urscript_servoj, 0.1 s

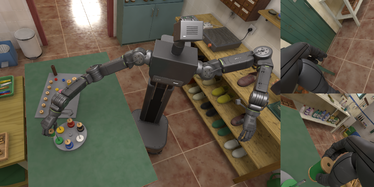R joints 23 58 -2 72 48 -54 8, 560 -599 160, 17 -6 -98, 92 -36 18, 27, tips 13 20 104, 19 59 105, 5 59 105, -9 35 47, -18 35 43. L joints 32 122 -31 126 101 -43 23, 394 410 333, 0 0 -100, -100 0 0, 81, tips 13 10 103, 18 -89 104, 3 -90 105, -11 -90 102, -24 -88 86. Torso joints 815. Base. Camera 920 -145 1156, -61 -1 -79, -18 98 12
servoj([0.4048, 1.0114, -0.0337, 1.2574, 0.8336, -0.9511, 0.1451]) # right
rq_move(171) # right
set_thumb([0.013, 0.020, 0.104]) # right
set_index([0.019, 0.059, 0.105]) # right
set_middle([0.005, 0.059, 0.105]) # right
set_ring([-0.009, 0.035, 0.047]) # right
set_little([-0.018, 0.035, 0.043]) # right
servoj([0.5578, 2.1371, -0.5464, 2.2002, 1.7631, -0.7551, 0.4075]) # left
rq_move(0) # left
set_thumb([0.013, 0.010, 0.103]) # left
set_index([0.018, -0.089, 0.104]) # left
set_middle([0.003, -0.090, 0.105]) # left
set_ring([-0.011, -0.090, 0.102]) # left
set_little([-0.024, -0.088, 0.086]) # left
set_torso([0.815])
set_base([0.000, 0.000, 0.0000])

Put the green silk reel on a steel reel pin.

servoj([0.3995, 1.0028, -0.0349, 1.2496, 0.8290, -0.9342, 0.1410]) # right
rq_move(218) # right
set_thumb([0.014, 0.030, 0.102]) # right
set_index([0.019, 0.055, 0.104]) # right
set_middle([0.005, 0.053, 0.103]) # right
set_base([0.000, 0.000, 0.0002])
